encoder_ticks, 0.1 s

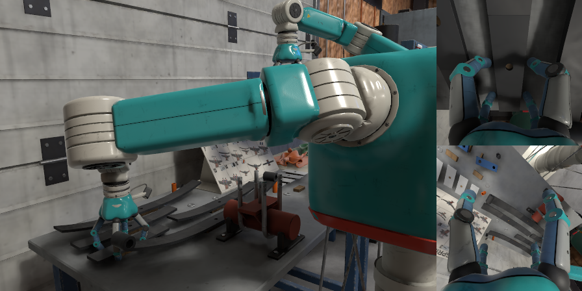R joints 112 53 -70 99 -61 101 164, 398 -132 371, 0 0 -100, 0 100 0, 126, tips 0 -73 123, 72 0 123, 0 72 123, -72 0 123. L joints 63 65 -74 85 -94 73 -92, 498 379 19, 0 -1 -100, -59 -81 1, 79, tips 0 47 123, 46 0 123, 0 -46 123, -46 0 123. Torso joints 430. Base. Camera -200 705 381, 72 -67 -17, -68 -73 -3
3320,2650,1250,3174,1353,3195,3918,126,0,-73,123,72,0,123,0,72,123,-72,0,123,2768,2783,1201,3020,982,2874,998,79,0,47,123,46,0,123,0,-46,123,-46,0,123,430,0,0,2048

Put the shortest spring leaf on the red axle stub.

3320,2650,1250,3174,1353,3195,3918,126,0,-73,123,72,0,123,0,72,123,-72,0,123,2764,2780,1200,3017,980,2869,997,79,0,47,123,47,0,123,0,-47,122,-47,0,123,430,0,0,2048
